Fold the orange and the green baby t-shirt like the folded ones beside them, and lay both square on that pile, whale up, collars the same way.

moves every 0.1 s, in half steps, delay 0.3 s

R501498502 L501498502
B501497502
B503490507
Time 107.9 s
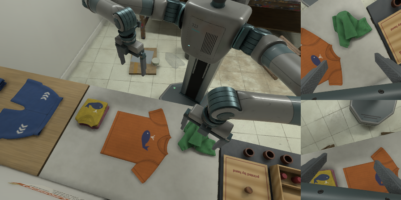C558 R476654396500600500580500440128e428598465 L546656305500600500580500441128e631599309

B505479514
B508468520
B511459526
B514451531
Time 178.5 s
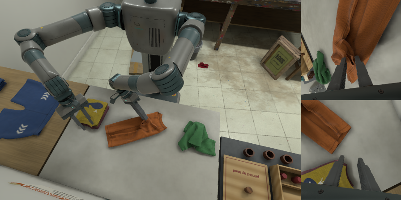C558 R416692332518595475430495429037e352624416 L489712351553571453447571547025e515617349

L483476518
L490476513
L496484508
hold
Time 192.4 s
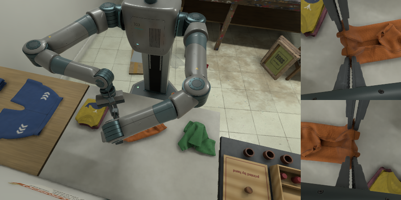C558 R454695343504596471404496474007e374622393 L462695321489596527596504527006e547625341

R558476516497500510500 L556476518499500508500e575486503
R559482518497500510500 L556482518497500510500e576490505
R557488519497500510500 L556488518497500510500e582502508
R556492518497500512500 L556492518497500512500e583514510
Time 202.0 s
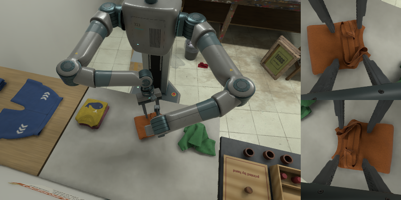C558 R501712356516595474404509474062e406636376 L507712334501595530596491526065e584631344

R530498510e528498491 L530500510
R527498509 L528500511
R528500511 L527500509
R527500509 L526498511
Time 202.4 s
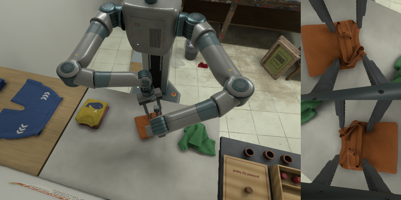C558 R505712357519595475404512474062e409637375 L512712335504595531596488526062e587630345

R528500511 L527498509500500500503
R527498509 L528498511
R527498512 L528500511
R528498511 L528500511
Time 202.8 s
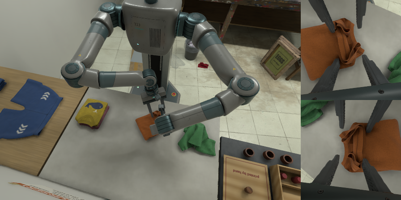C558 R510712359519595475404512474062e415637374 L517712336503595531596488526062e592631347

R527500509 L527500509
R527500509 L526498511
R524500509 L524498509
R519498508 L519498508
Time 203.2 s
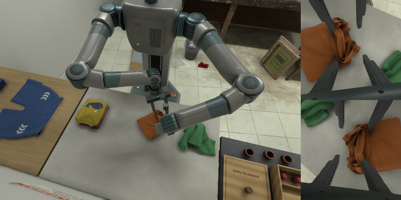C558 R515712360519595475404512474062e420638372 L522713338503595531596488526065e597631348

R513498508 L515498506
R506498505
hold
hold
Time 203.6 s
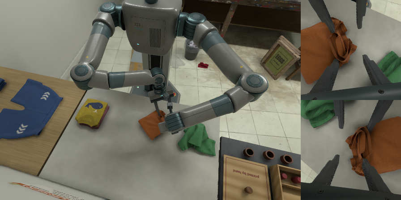C558 R519713361519595475404512474062e423639372 L526713339503595531596488526065e600631350

hold
hold
hold
hold
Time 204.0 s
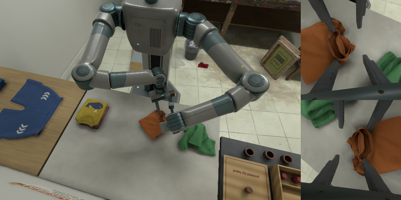C558 R520713362519595475404512474062e424639372 L527713339503595531596488526065e601631350

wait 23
R500496503 L500496503
R500494503 L500494503
R500488503500498497500 L500488503498500501500
R498486501 L498486501500502503500
R498482501 L498482501498502504500
R498478501498498497500 L500478503499502506500
R500476503498496497500e490482500 L500474503499502506500
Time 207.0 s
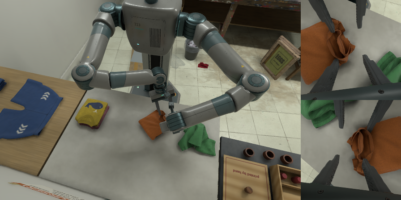C558 R520712362519595475404513473062e423638372 L527712339503595531596488526065e602630350

R500474503498496497500 L500474503499502506500e510486503
R500474503499496496500 L498474504498502507500
R498476501499494496500 L498476504498504507503
R494482502499484496500 L497480502494510509500
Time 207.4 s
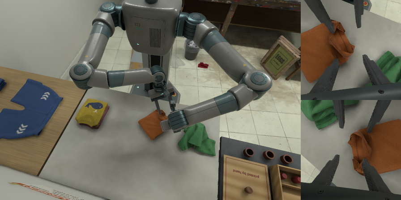C558 R520708362521594475405514472062e422635372 L527708339500595530596492525065e604628351

R490486500498472494500 L496484501490516510500
R480488497498464494500 L495488504487520512500
R472490493496460495500 L492490506485522514500
R463490491496460495500 L489492508485524514500
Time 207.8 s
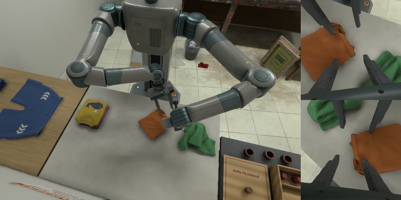C558 R520705361525594476407516466062e418634373 L527705339497596528598497521068e607627353

R459490489498458494500 L488492507485524514500
R452492486498458494500 L485492507484524512500
R448492484498458494500 L483492508484524512503
R445494484498460494500 L482492509484524512500
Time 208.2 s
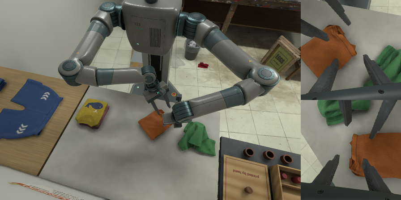C558 R515703360533592481419518444062e407633376 L526703340492598521600506508068e610627355

R447494483498460494500 L482492509485524514500
R447494480498458494500 L482494509487524512500
R451494479498458494500 L482494509487524512500
R456496478496458495500e466510518 L480496510485524514500
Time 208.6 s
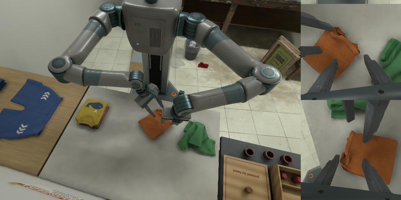C558 R506702357540591489436520426062e395634380 L523702341487598513599514492071e613627356

R461498479496458495497e477508513 L479496509485522514500
R473498481496458495500 L482498509486522511500e508502504
R481496479496458495500 L480498507486524508500
R489498478494458495500 L480498507486524505500
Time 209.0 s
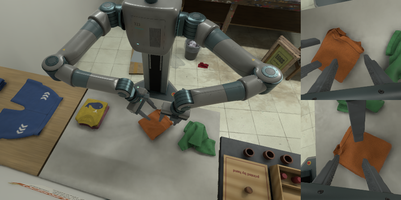C558 R498702353545589499458521412062e388635384 L519702342481598507595520476071e615628358

R491500479491458494500 L480500507486524501500
R493502480491456494500 L480500507486522498500
R493504480491456494500 L480502507486524495503
R494506482491456494500 L479502506486524495500
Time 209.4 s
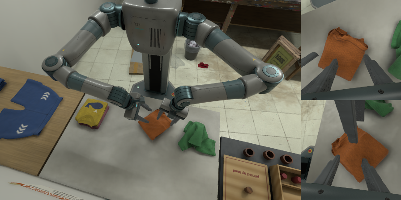C558 R495701349547588509482519403059e389638384 L516702343476597501589522461071e615628358

R495506481491456494500 L478504507486524495500
R497506480491456494500 L478504507486522495500
R498508481491458494500 L478506507486522495500
R498510481491458494500 L479506506486522495500
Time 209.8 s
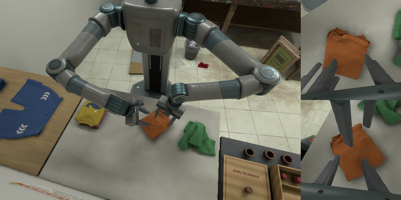C558 R494702345547587516506515401059e392641382 L513702343478598497584517448074e612628356

R499510483491460494500 L479506506488522497500
R501508484491464494500 L479506506488520497500
R500508487492468496500 L482506506490518497500
R502508489492472496500 L484506505490516497500
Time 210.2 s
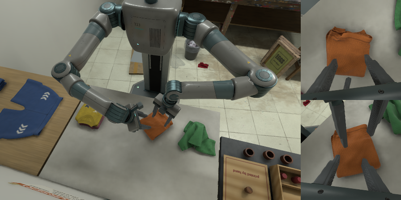C558 R494704342545586523532509406059e398643380 L510703344480598492576510436074e607628353

R500508490493474498500 L485504504493514498500
R501506492496478498500 L487504502493512498500
R500504493496482498500 L490502503493510498500
R502502496496488498500 L491502504e488498494
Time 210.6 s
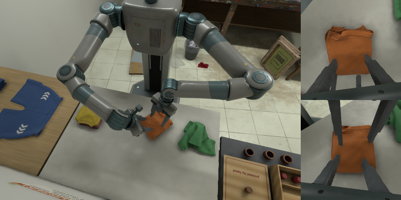C558 R494706338542586529553503415059e405645378 L506705345481597487568504426074e603629351

R500500497497492500500 L494500505497504500500e492494496
L495500504
R498498501500498500500
hold
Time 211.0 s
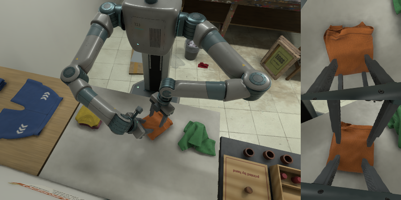C558 R494707337539586531562500421059e408646377 L505706345481597485564500423074e601628350

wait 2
L500494503
L500492503500496500500
R500498503 L502488503501492502500
L502486503502488503500
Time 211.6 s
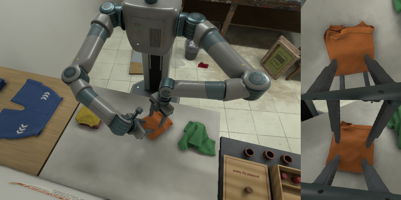C558 R494707337539586532563500422059e408646376 L504706345481597485563501422074e601628350

L504482502505486504500
R501498504 L507480502505482504497
R501498504 L508476501506478505500
R501498504 L510472503506476505500
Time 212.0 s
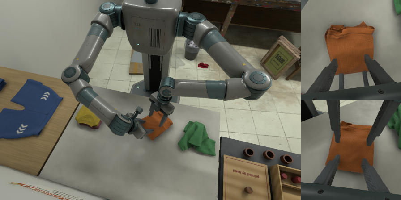C558 R494707337539586532563500422059e408646376 L505705345481597485566502425074e602628350

R501498504 L511470502508474507500
R501498504 L512470503509472506500
R501498504 L512472503510472507500
R502498503 L512472503509472506497
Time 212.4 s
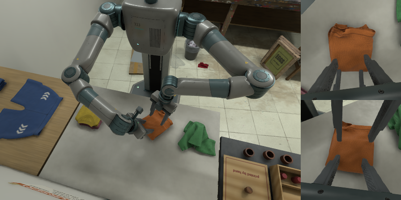C558 R495707337539586532563500422059e409646376 L506701345480597486575506434071e604626352

R504498505 L514474502509470506500
L514474502509470506497
R502500506 L516474501512466506500
L517474502515464503500
